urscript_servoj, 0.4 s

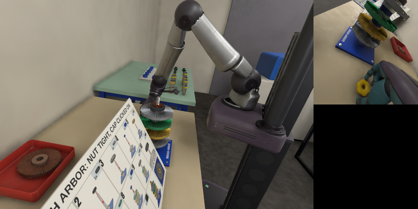R joints -31 53 -35 112 80 66 -157, 415 124 21, 0 0 -100, -13 99 0, 31, tips 15 15 125, 15 78 126, 6 44 74, -10 40 66, -22 39 60. Torso joints 654. Base. Camera 61 796 478, 40 -82 -41, -87 -48 11
servoj([-0.5350, 0.9245, -0.6061, 1.9508, 1.4038, 1.1482, -2.7352])
rq_move(173)
set_thumb([0.015, 0.015, 0.125])
set_index([0.015, 0.078, 0.126])
set_middle([0.006, 0.044, 0.074])
set_ring([-0.010, 0.040, 0.066])
set_little([-0.022, 0.039, 0.060])
set_torso([0.654])
set_base([0.000, 0.000, 0.0000])

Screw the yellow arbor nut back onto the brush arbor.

servoj([-0.5317, 0.9321, -0.6015, 1.9490, 1.4104, 1.1450, -2.7427])
rq_move(194)
set_thumb([0.015, 0.021, 0.125])
set_index([0.015, 0.072, 0.126])
set_middle([0.006, 0.044, 0.075])
set_ring([-0.010, 0.040, 0.067])
set_little([-0.021, 0.039, 0.060])
set_base([0.000, 0.000, 0.0003])
